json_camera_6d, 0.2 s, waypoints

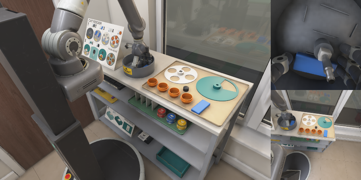R 41 -158 1159, 12 77 63, 51 -59 63, 102, tips 0 -64 176, 30 61 178, 0 61 178, -30 62 178. Base. Camera 649, -9 -77 -63
{"arm": {"position": [0.041, -0.158, 1.159], "rotation": [-0.851, -0.245, 0.465, 0.512, -0.589, 0.626], "gripper": 0.102, "thumb": [0.000, -0.064, 0.176], "index": [0.030, 0.061, 0.178], "middle": [0.000, 0.061, 0.178], "ring": [-0.030, 0.062, 0.178]}, "base": [0.000, 0.000, 0.000]}

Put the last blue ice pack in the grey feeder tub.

{"arm": {"position": [0.039, -0.174, 1.145], "rotation": [-0.851, -0.245, 0.465, 0.512, -0.588, 0.626], "gripper": 0.102, "thumb": [0.000, -0.064, 0.176], "index": [0.030, 0.061, 0.178], "middle": [0.000, 0.062, 0.178], "ring": [-0.030, 0.061, 0.178]}, "base": [0.000, 0.000, 0.000]}
